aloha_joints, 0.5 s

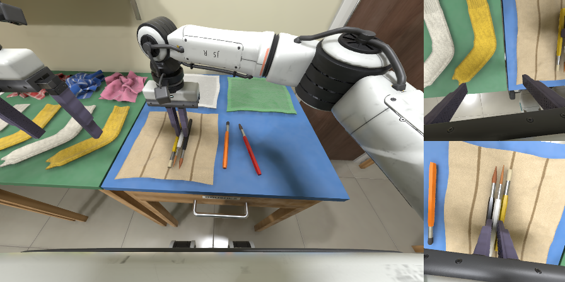R joints 96 -8 -91 65 -84 92 -104, 463 98 825, 0 0 -100, 8 100 0, 13. L joints -19 120 33 114 120 -88 37, 370 340 928, 0 0 -100, 0 -100 0, 128. Torso joints 216. Base. Head 0 52. Camera 145 0 1178, 62 0 -78, 0 -100 0
[-0.333, 2.087, 0.570, 1.990, 2.088, -1.534, 0.642, 1.00, 1.682, -0.131, -1.581, 1.127, -1.458, 1.598, -1.808, 0.10, 0.216, 0.000, 0.000, 0.000, 0.001, 0.901]

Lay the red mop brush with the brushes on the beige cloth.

[-0.333, 2.087, 0.570, 1.990, 2.088, -1.534, 0.642, 1.00, 1.682, -0.133, -1.581, 1.126, -1.457, 1.598, -1.806, 0.22, 0.216, 0.000, 0.000, 0.000, 0.004, 0.901]
